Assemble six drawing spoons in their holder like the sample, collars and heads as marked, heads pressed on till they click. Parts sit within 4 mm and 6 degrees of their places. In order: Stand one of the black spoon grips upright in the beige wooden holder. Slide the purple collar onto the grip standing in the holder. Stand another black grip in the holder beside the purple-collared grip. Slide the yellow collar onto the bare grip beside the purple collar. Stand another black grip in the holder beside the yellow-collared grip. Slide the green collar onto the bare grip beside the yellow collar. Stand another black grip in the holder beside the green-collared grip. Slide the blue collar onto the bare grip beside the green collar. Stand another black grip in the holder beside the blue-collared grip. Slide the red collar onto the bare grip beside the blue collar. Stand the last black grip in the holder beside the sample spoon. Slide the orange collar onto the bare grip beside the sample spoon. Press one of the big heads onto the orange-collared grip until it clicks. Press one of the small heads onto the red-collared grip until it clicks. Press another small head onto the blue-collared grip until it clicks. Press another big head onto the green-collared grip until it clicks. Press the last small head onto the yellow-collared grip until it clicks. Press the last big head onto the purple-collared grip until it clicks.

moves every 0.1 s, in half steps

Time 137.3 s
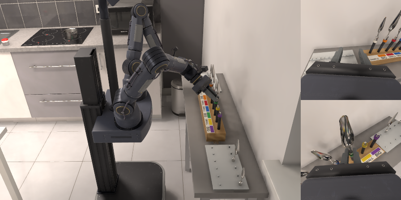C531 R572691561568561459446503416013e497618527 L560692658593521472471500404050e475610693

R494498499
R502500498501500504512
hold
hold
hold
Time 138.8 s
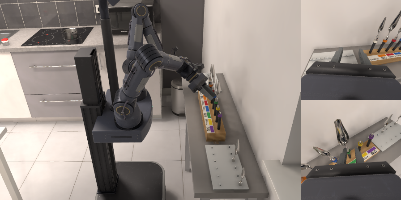C531 R567687559567562460448502415025e488614525 L560692658593521471471500404050e475610693

R472500405503492507500
R483510391503492507500
R490514386502492509500
R496516389502492509500
R500518390505492507500
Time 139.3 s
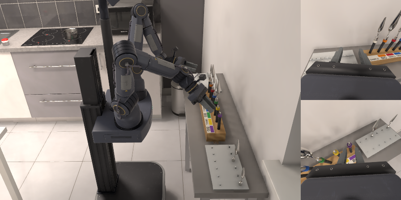C531 R563689532565568466454500411025e465608523 L560692658593521472471500404050e475610693

R502522390505492507500
R504524391503492507500
R508526391502490509500
R510528392502490509500
R512530392
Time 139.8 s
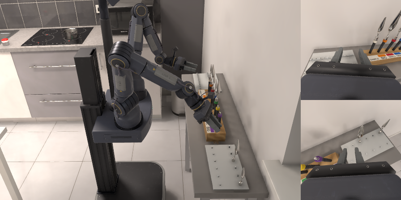C531 R565696503563573474461500408025e463609521 L560692658593521472471500404050e475610693

R511532394501496504500e521530449
R512534392e519538438
R512534392e515544434
R513538395e514550431
R512540398e510560431
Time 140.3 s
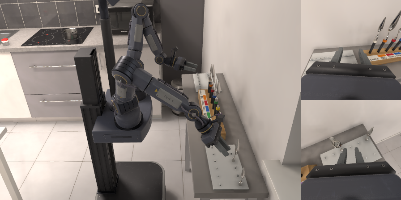C531 R569704478562575475462500407025e468620505 L560692658593521471471500404050e475610693

R514544403
R515546407
R516540430
R513530458
R507512483
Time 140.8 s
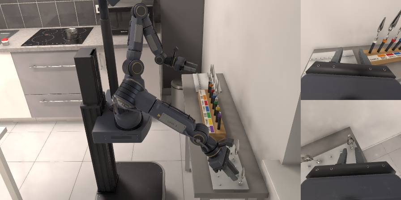C531 R573717455562575475463500407025e471635490 L560692658593522472471500404050e474610693

hold
hold
hold
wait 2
R499498504
hold
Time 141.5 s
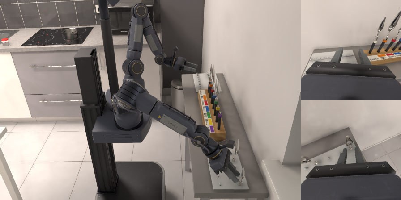C531 R574717454562575475462500407025e472636490 L560692658593521472471500404050e474610693

hold
hold
R506506499
R515516497
R518522493
R515518495
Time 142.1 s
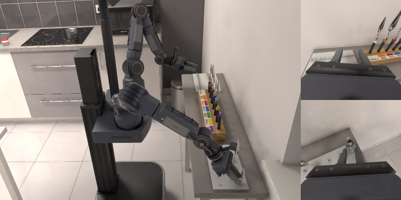C531 R577720453562575475462500407025e475639489 L560692658593522472471500404050e475610693

R511514496
R509510498
R505506497
hold
hold
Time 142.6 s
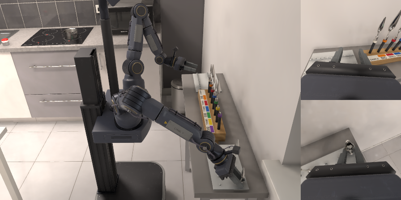C531 R579723452562575475462500407025e477641488 L560692658593521472471500404050e474610693

R497496504500500500475
hold
hold
hold
hold
hold
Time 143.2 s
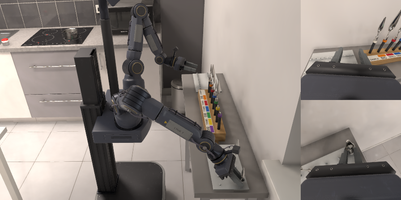C531 R579723452562575475462500407018e477641488 L560692658593521472471500404050e474610693

hold
hold
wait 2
R498480502
R497460504
R493444517
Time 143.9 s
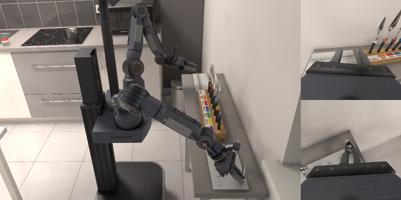C531 R579718453562575475462500407013e476640489 L560692658593521472471500404050e474610693

R485442536
R479438561
R475438581e475432552
R477442595e478432559
R480448600500500500500e481438563
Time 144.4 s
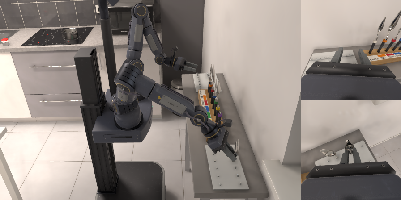C531 R573703472562574475462500407013e470624501 L560692658593521472471500404050e475610693

R486454599e485448562
R490456602e485456556
R491458604
R495460607
R497464607
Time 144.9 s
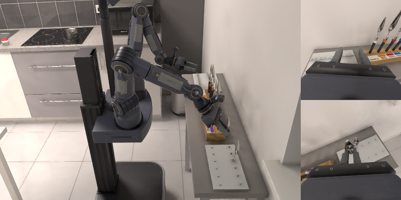C531 R571692499562574475462500407013e466612515 L560692658593521472471500404050e475610693

R499466606
R501468606
R501472606
R502476609
R504480611
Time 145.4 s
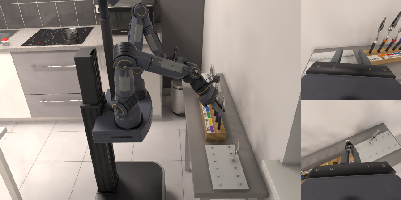C531 R572685526562574475462500407013e467609521 L560692658593521472471500404050e475610693

R504486611
R501494604e548512495
R499506577
R499514545
R498510522
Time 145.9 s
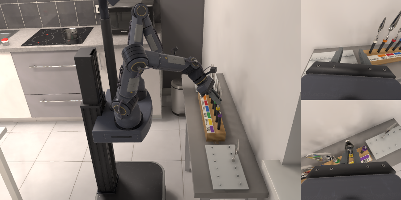C531 R573686546562575475462500407013e476612521 L560692658593521472471500404050e475610693

hold
hold
R498500500
hold
hold
R498498500
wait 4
R498500498500502500500
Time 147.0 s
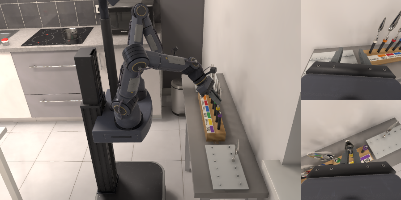C531 R573686547562575475462500407013e477612521 L560692658593521472471500404050e475610693

hold
hold
R496498499
hold
R498500500
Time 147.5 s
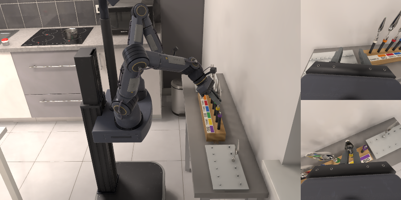C531 R572686546561575474461500408013e477612521 L560692658593521472471500404050e475610693

R498506500
R498512500502500502500
R498518500
R498520500
R498522500502500502500
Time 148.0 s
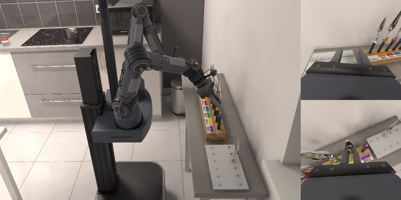C531 R573690547561575475462500408013e479612520 L559692658593521472471500404050e475610693

R498524498501500504500
R497522495
hold
hold
R496514497501500504500
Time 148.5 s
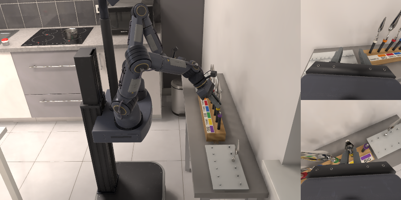C531 R573691546561576475462500408013e480613520 L559692658593521472471500404050e475610693

hold
hold
hold
R496506499500500500500
R496500499500500498513
R498498500
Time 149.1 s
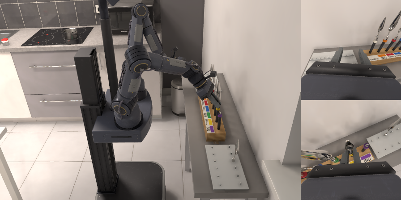C531 R572691547561575475462500408013e479613520 L560692658593521472471500404050e475610693

R498498500
hold
hold
hold
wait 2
R489488504
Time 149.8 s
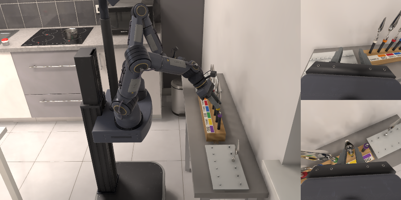C531 R572691546561575475462501408026e479613520 L560692658593521472471500404050e475610693

R476478505
R463482492498502498500
R455498470497506495500
R455522440497506495500
R460544414497506495500
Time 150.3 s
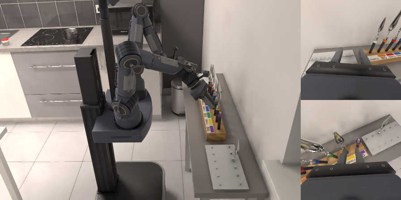C531 R564690541562573472459500409026e468609522 L559692658593521472471500404050e475610693

R473554401497508493500
R484556397497508493500
R498552398497508493500
R508550398497508495500
R521548396495508495500
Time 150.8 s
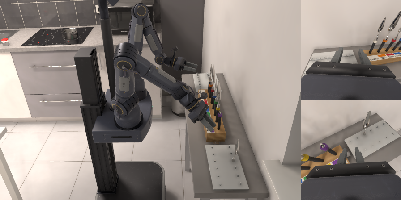C531 R561703517564570467454500411026e468611519 L560692658593521472471500404050e475610693

R530544400495508493500e541540447
R540544404495508493500
R547544410497508493500
R541534437497506495500
R530524461497504495500
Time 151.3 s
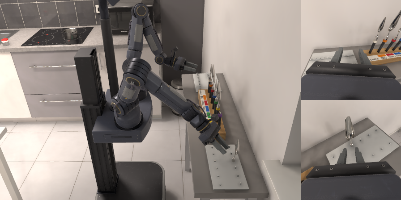C531 R572716491564565460448500415026e480622506 L560692658593522472471500404050e475610693

R516510483
hold
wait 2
R500498502
hold
R500498502
